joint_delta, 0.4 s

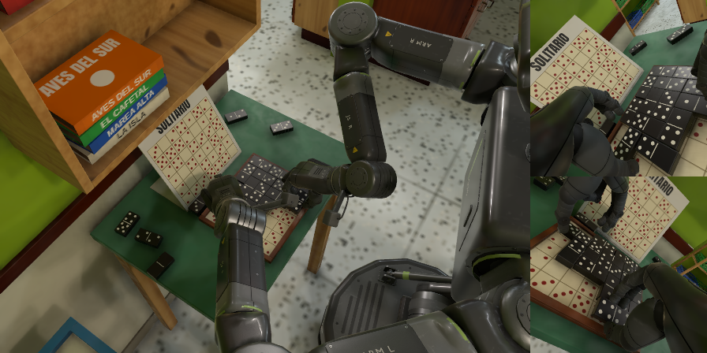R joints 99 13 -113 128 41 -104 134, 403 -35 34, 16 -4 -99, 95 -26 17, 23, tips 15 26 124, 24 64 125, 6 65 125, -10 43 56, -22 42 51. L joints 106 38 -116 106 62 -25 40, 529 45 56, 9 -16 -98, -65 74 -18, 64, tips 15 -7 124, 24 -86 125, 6 -86 125, -10 -41 66, -21 -40 59. Torso joints 186. Base. Camera 301 473 877, 19 -53 -83, -94 -34 0

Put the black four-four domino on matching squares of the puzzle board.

R501501500500501500500485t501514496i499492498m500495498r500500500l501499501 L421425618511288134936499t500500500i500500500m500501500r500500499l500500500 B500500500
